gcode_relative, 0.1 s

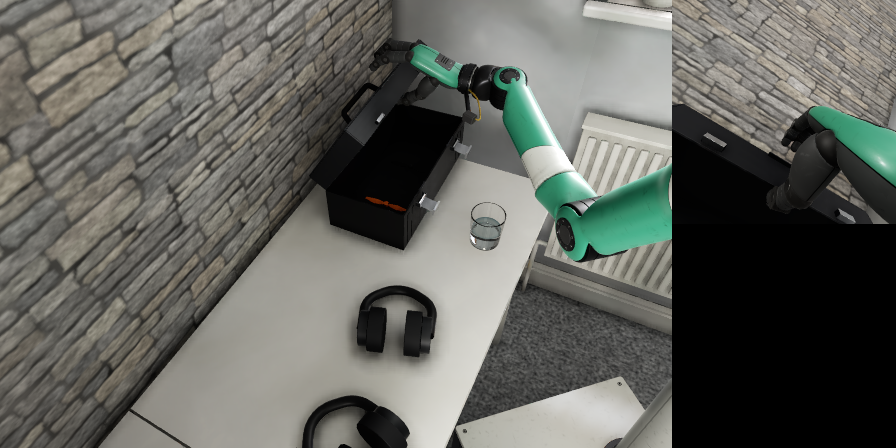R 253 -746 330, 60 -56 -57, 41 -39 82, 78, tips 21 8 153, 30 106 155, 6 106 154. Camera 590 283 1035, -11 -67 -74, -96 25 -9

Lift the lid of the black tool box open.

G91 G1 X11.0 Y-12.1 Z7.0 A0.9 B0.8 C-0.5 S62.4
